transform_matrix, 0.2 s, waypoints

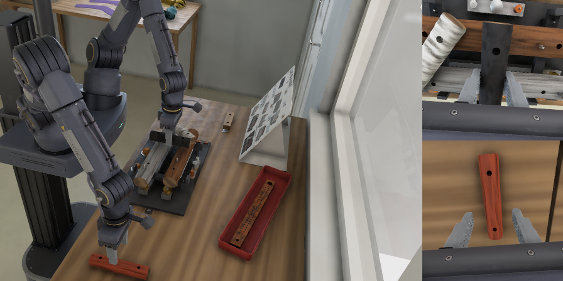R 388 -447 78, 0 0 -100, 0 -100 0, 56. L 389 3 134, 0 0 -100, 0 -100 0, 33. Base. Camera 686 -1027 910, -12 80 -58, 97 21 9
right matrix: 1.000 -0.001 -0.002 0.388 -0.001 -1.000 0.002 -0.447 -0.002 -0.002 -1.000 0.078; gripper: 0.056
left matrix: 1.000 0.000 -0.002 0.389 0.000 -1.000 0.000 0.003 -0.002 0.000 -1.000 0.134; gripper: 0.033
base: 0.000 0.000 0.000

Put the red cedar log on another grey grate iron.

right matrix: 1.000 -0.016 -0.002 0.388 -0.016 -1.000 -0.001 -0.447 -0.002 0.001 -1.000 0.063
left matrix: 1.000 -0.001 0.001 0.391 -0.001 -1.000 -0.001 0.005 0.001 0.001 -1.000 0.130; gripper: 0.000
base: 0.001 0.000 0.000
